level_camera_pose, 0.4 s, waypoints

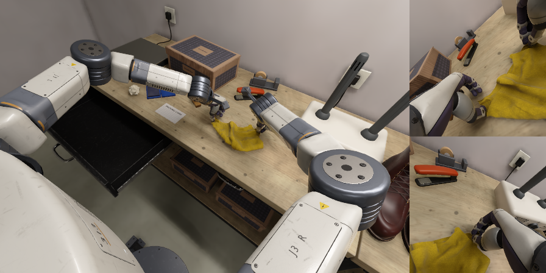R 246 573 517, -13 99 10, 83 6 55, 0, tips 16 43 123, 23 54 125, 7 54 125, -10 43 56, -22 42 51. L 71 586 602, 0 100 0, -63 0 -77, 31, tips 15 -24 124, 24 -70 125, 6 -70 125, -10 -40 66, -21 -39 60. Base. Camera 1510, 2 77 64, 100 -3 0
R561643379487599510583506555000t500500500i500500500m500500500r500500500l500500500 L518647400500600500437500423031t500500500i500500500m500500500r500500500l500500500 B500500500

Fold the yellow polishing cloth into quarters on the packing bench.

R561643379486599510584506554000t501509497i499496498m499495497r500499501 L518649400500600500437500423031r500500499l501500499
